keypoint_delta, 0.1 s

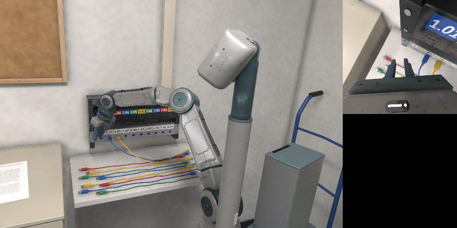R -329 501 1191, -35 91 24, 58 0 82, 22. Base. Camera 660, 2 30 96, 100 -5 0

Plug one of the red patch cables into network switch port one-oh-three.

R485517492497499469475499480 B500500500
